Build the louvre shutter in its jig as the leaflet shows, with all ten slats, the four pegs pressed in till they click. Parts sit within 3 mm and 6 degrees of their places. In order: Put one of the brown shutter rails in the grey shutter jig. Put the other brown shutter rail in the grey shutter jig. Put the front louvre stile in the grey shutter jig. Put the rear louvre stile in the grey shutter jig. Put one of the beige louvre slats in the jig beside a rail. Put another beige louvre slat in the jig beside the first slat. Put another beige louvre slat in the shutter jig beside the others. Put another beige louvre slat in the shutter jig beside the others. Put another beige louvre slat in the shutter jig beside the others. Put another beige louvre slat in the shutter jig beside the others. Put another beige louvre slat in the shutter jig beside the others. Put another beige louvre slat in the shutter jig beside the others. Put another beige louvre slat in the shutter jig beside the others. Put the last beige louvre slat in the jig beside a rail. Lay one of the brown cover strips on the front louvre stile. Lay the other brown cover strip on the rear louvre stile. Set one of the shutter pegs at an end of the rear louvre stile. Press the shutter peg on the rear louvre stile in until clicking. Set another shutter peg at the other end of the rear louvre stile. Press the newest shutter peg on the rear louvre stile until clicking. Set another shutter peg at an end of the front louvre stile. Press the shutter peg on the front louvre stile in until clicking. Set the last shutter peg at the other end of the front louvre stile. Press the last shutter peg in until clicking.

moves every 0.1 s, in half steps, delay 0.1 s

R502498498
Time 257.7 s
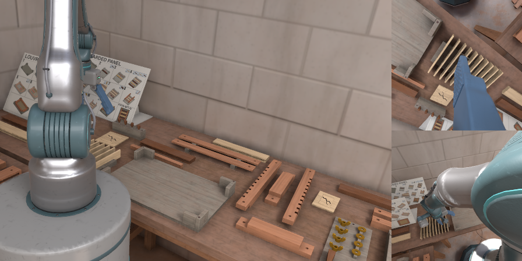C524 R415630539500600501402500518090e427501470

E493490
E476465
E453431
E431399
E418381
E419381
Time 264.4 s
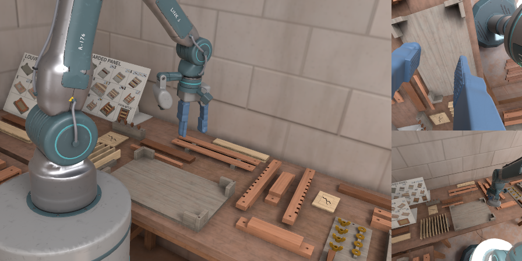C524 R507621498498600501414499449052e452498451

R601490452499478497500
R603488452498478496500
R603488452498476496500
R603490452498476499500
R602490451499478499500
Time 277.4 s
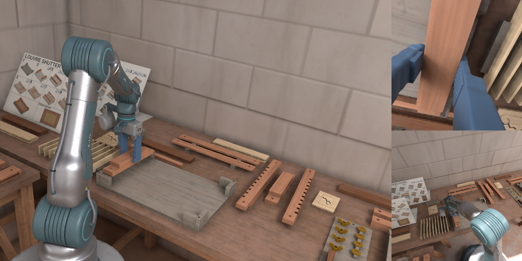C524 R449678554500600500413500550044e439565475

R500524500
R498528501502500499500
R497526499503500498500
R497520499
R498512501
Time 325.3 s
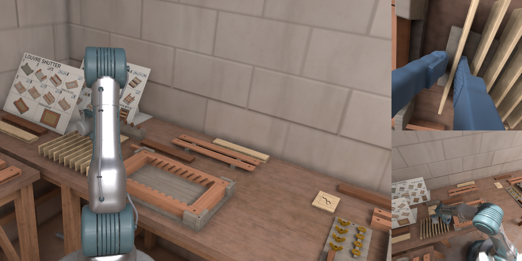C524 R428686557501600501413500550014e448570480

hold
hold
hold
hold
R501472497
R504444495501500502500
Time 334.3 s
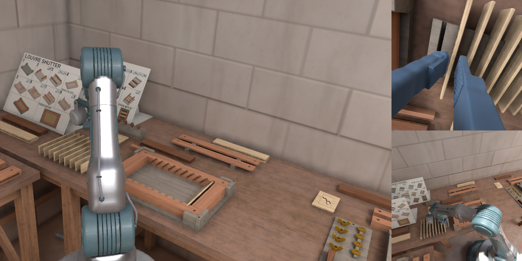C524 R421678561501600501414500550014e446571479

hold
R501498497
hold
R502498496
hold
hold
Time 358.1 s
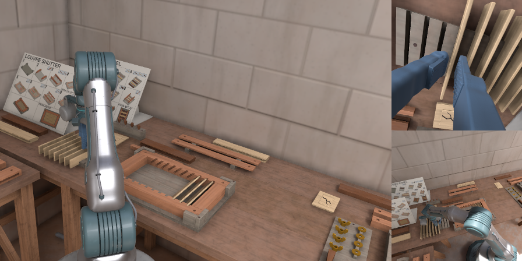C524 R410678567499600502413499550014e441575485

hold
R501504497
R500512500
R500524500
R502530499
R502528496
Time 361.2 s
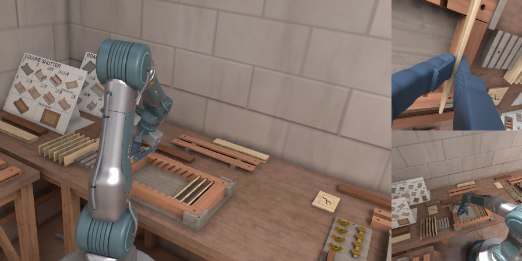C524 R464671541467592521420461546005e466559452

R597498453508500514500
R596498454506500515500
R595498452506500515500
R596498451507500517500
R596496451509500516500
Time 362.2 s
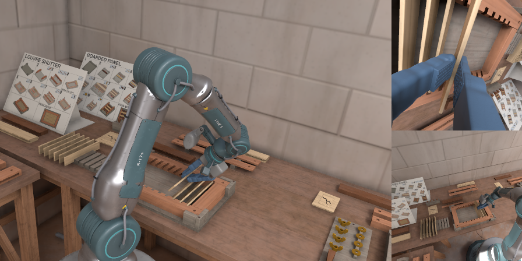C524 R508673521445577533434436539005e488563453

R501506497500500500500
hold
hold
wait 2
R497498499
R496498500
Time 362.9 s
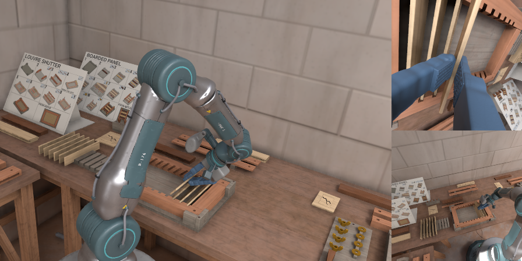C524 R508674521445577533434436539005e489564453

hold
hold
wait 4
R489506502502498503500
R482514506501496506500
R481516507
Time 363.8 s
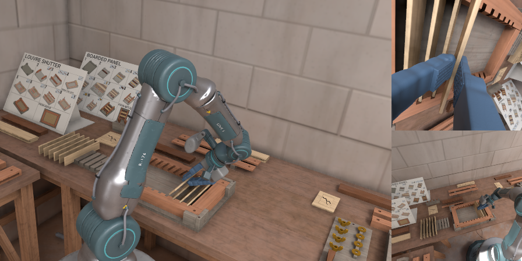C524 R506676521443575533435434538005e490564455

R487510505
R493506504500500500500
R498502504
R496504505502502499500
R493504504503504498500
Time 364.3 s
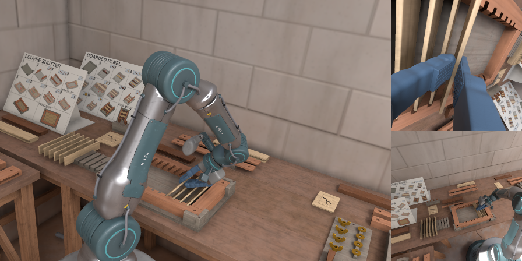C524 R505679523442575533435434537005e491565457

R494504501
hold
R497498499
hold
R497498499502500499510
R499498498502500499503
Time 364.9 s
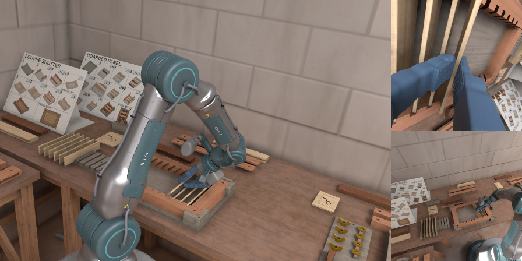C524 R504679523443575534435434538005e490565456

hold
hold
hold
R497498499
hold
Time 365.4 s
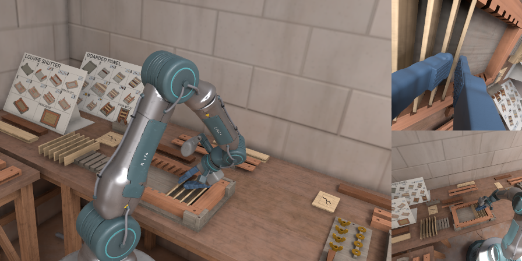C524 R504679523443575535435434537008e490565456

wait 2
R504472495
R503450494499500498506
R472454507496500493500
R431474529492500486500
R407492543491500484500
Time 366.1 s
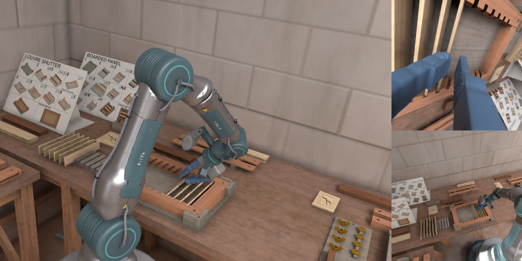C524 R501672524446577534433436539014e482562452

R404500545491500484500
R405506544491500484500
R403506543493500483500
R401504544493500483500
R403504545491500484500
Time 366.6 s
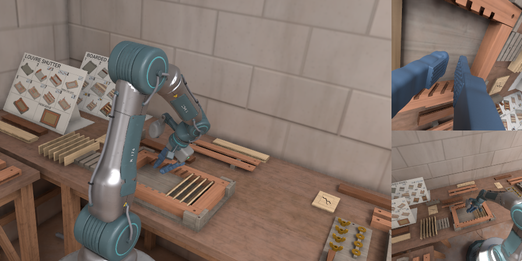C524 R479673535457586527425449543014e472560452

R403504545491500484500
R403506545491500484500
R403506545493500483500
R403506545493500483500
R403504545492500486500
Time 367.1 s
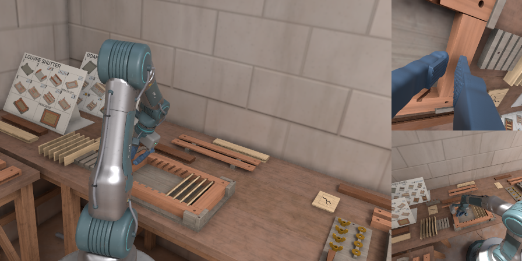C524 R451675548472594518418467547014e462561460

R403504545492500486500
R405506544491500484500
R405506544491500484500
R406506545491500484500
R406504545492500486500
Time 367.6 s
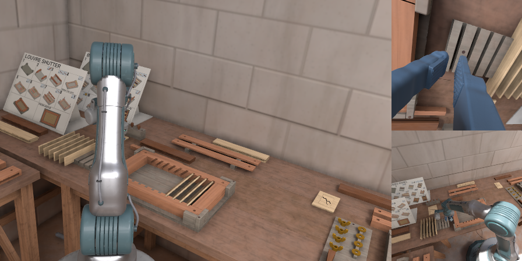C524 R429676559485598510415482549014e453566471

R409504542494500485500
R415504538495500487500
R432502530494500490500
R455500522496500493500
R478498510
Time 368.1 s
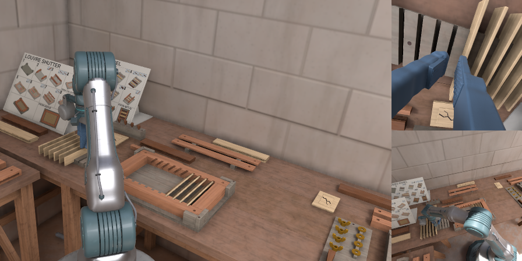C524 R406678569498600503414497550014e439576486

hold
hold
hold
hold
hold
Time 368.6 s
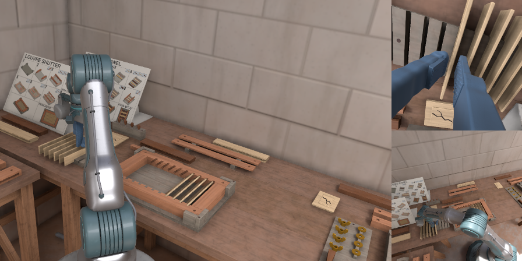C524 R403678571499600502414498550014e437578488

hold
R503496498
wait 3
R502504496
R502514496498500501500
R502526499
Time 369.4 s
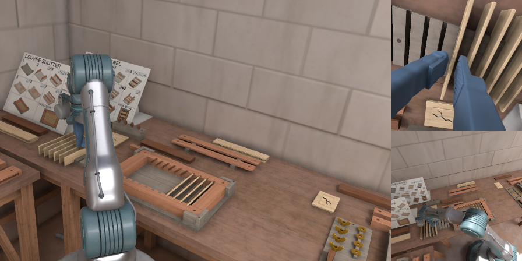C524 R403680571499600502413498550014e437578489

R502532499
R502528496
R504520495
R505510497
hold
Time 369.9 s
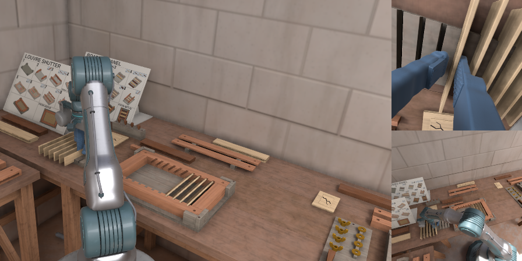C524 R404686571499600501414499550014e437580491

hold
R501496497500500500486
R501496497
hold
hold
hold
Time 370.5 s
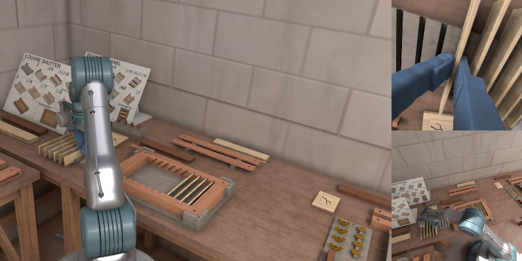C524 R404686571499600501413499550005e437580491

hold
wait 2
R501470497
R506444494
R524426486503500505500
R548430475505500509500
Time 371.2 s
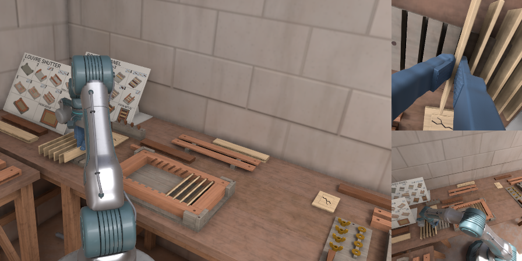C524 R405679570499600502413498550005e439576487

R574454464507500512500
R590480455508500514500
R597496453509500516500
R597496453509500516500
R596498451509500516500
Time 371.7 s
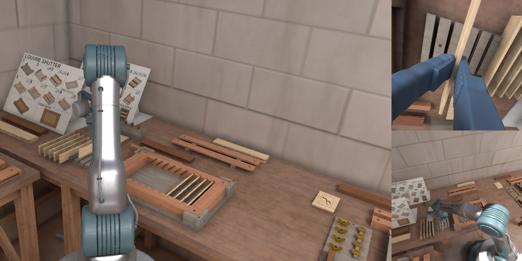C524 R425672560486599509415483549005e453565470

R596496451509500516500
R596496451509500516500
R597496453509500516500
R597498453509500516500
R597496453509500516500
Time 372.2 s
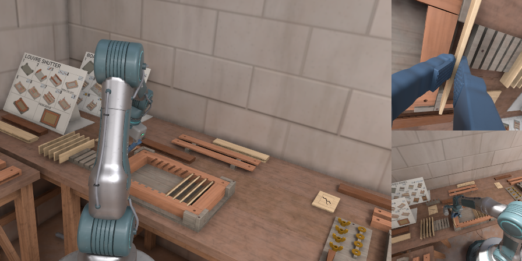C524 R450672548471594518419466547005e464560456

R595496452509500516500
R595496452508500514500
R595496452508500514500
R597496452507500517500
R596498451507500517500
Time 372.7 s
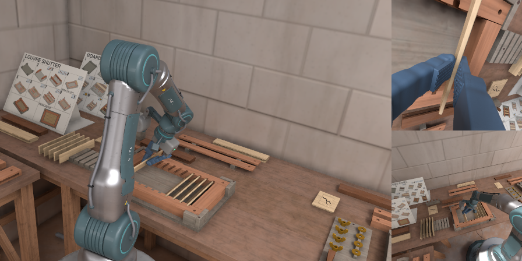C524 R476671537458587526425450544005e471560451

R595498453509500516500
R591498453508498514500
R586500456505498513500
R561512469503500510500
R534522482503500505500
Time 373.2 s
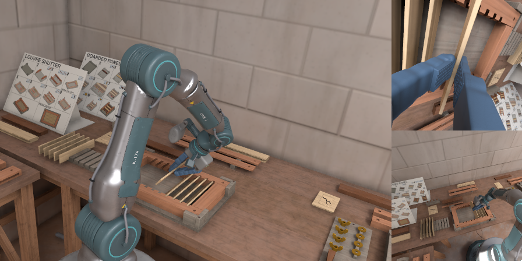C524 R498671526447578532432438539005e481561452

R511520491
hold
hold
hold
hold
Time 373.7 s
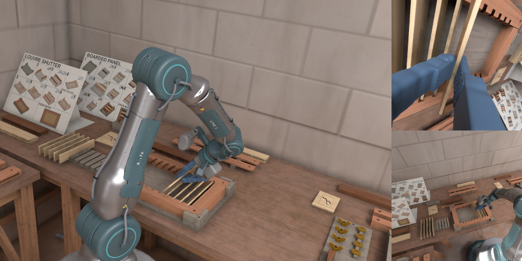C524 R502674524445577533434436539005e486563454

hold
R497498499
R496498500
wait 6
R488506503499498503500
R481516507500496507500
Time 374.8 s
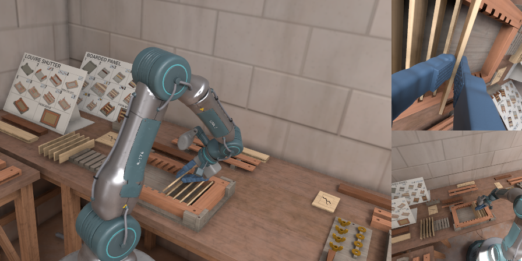C524 R502675524445577533434436539005e486563454

R482518508
R487512505499498503500
R490504503
R496502505
R497502506502502499500
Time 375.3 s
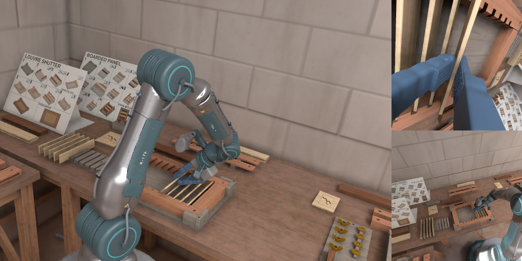C524 R499678526442575531435434538005e488565458

R493506504503504498500
hold
hold
hold
R500498500502500499510
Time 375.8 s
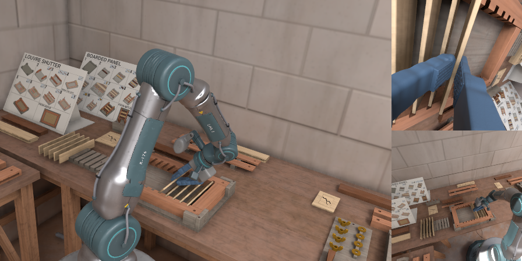C524 R498679527443575533435434538005e488564458

R500498500502500499503
hold
hold
hold
hold
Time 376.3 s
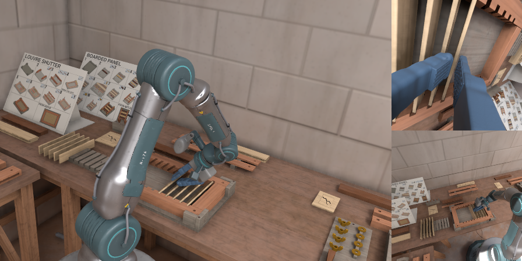C524 R498679527443575534435434538008e488564458

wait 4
R501472495
R501450495499500498506
R473454509496500493500
R434476529493500488500
R409492542491500484500
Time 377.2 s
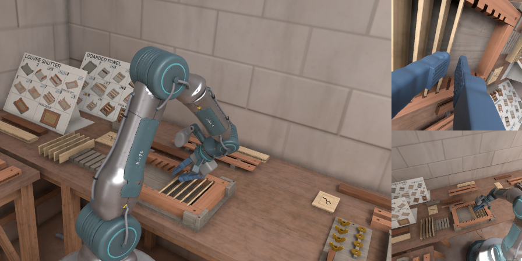C524 R495672528446577533433437539014e480561453

R402500543490500483500
R402504543491500484500
R403506545493500483500
R403506545493500483500
R402506546491500484500
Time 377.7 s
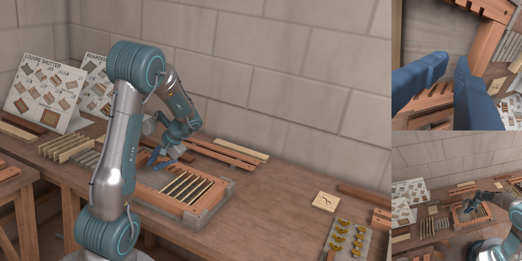C524 R470673540459587525424451544014e469560454

R403506544491500484500
R403504544493500483500
R403504544494500485500
R403506544492500486500
R404506546491500484500
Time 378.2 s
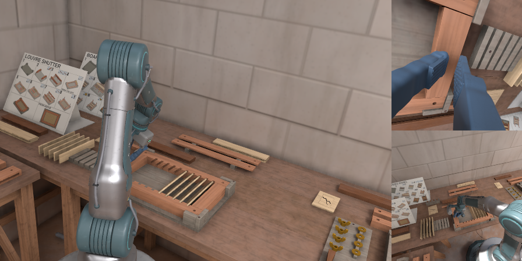C524 R445675552472594518418467547014e461562463

R403506544491500484500
R405504543492500486500
R407504542492500486500
R407504542493500483500
R405504543493500483500
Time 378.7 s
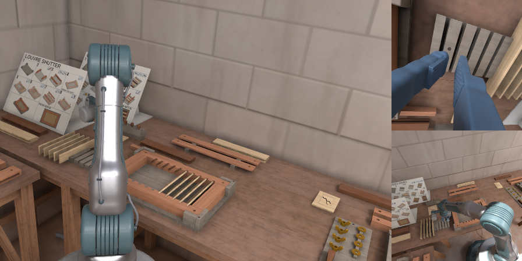C524 R420677563486599509415484549014e448570478

R409504543492500486500
R417504541493500488500
R435502531495500491500
R454500520496500493500
R477498509
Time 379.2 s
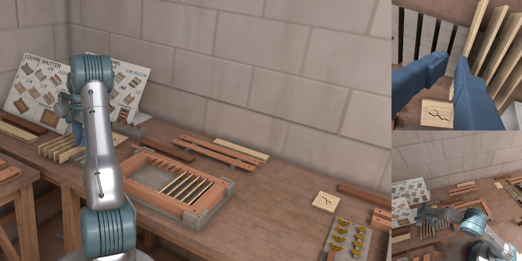C524 R399678574499600502413498550014e435581491

hold
hold
hold
hold
hold
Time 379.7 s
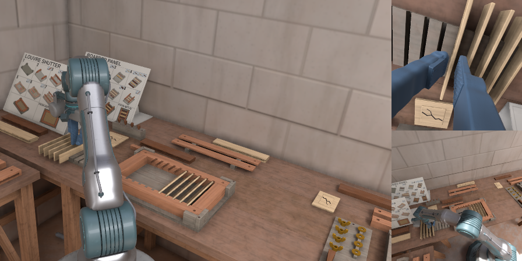C524 R397678574499600501413499550014e434582492

hold
R503496498
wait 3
R502504499
R502512499
R502524499
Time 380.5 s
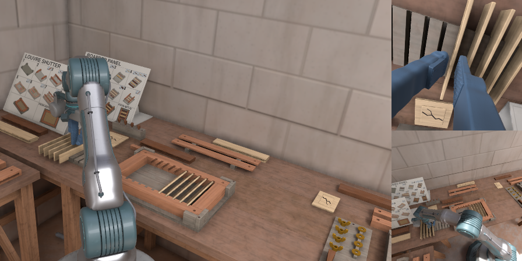C524 R397679574499600502413499550014e434582492

R502530499
R504528495
R506520494
R504510495
hold
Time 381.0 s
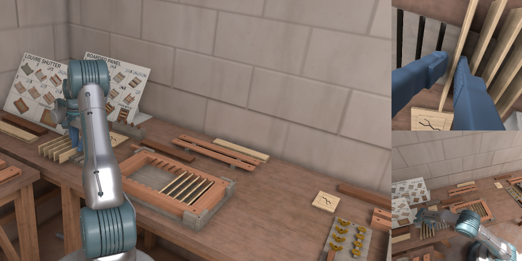C524 R398686574499600501413499550014e433584494

hold
R502496499500500500486
hold
hold
hold
hold
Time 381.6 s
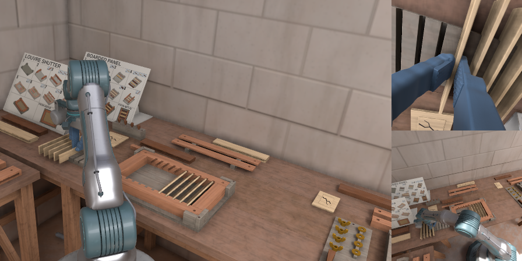C524 R398686574499600501413499550005e433584494

hold
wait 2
R502470496
R506444494503500501500
R524426486505500504500
R548430475505500509500
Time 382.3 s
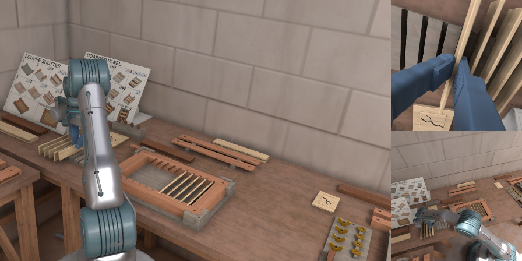C524 R398679574499600503413498550005e436580490

R573452462505500513500
R590480455506500515500
R597496451509500516500
R597496451509500516500
R597496451509500516500
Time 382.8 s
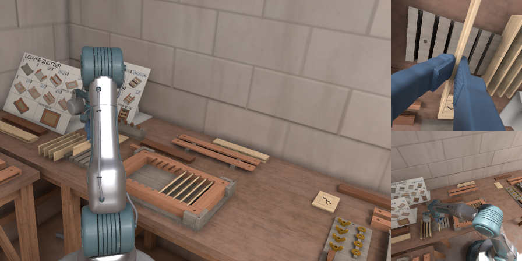C524 R417672565488599509414485549005e448569477

R598496453509500516500
R598496453509500516500
R597496451509500516500
R596498451509500516500
R596496451509500516500
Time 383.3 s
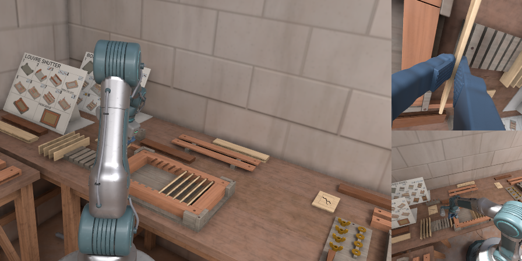C524 R442672553473595517418468547005e460562461

R596496451506500515500
R597496453506500515500
R596498454509500516500
R597498452509500516500
R596496451509500516500
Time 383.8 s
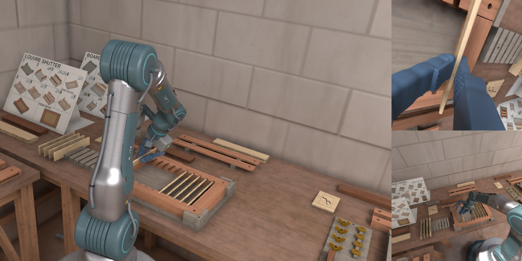C524 R470671540458587526425450544005e470560452

R594496451508500514500
R593498452508500514500
R587500458506498515500
R562512470503498510500
R534524482500498504500
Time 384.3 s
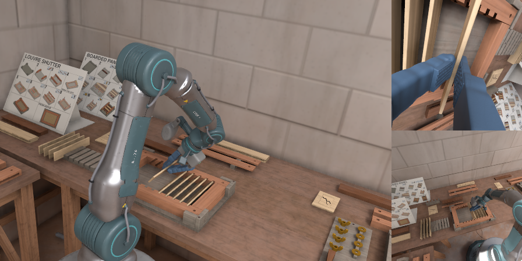C524 R494671529446577533433437539005e481562453

R511518491
R501506497500500500500
hold
hold
hold
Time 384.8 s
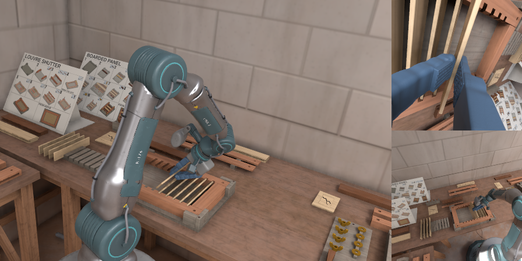C524 R496674528445577533434436539005e483562454

hold
hold
R496498498
hold
R497498499
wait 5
R489506502500498504500
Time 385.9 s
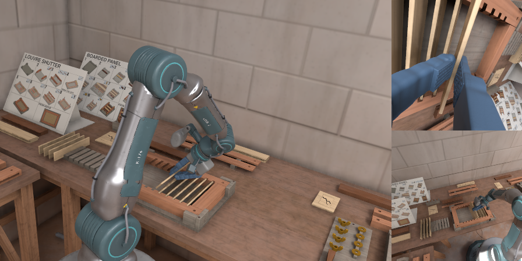C524 R496675528445577533434436539005e483562454

R481514507501496506500
R482518508501496506500
R487512505
R493506504
R496502505
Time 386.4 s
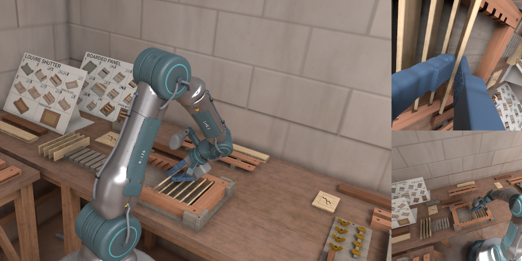C524 R493678529442575532435433537005e486564458

R496502505502502499500
R493504504503504498500
hold
R497500502
hold
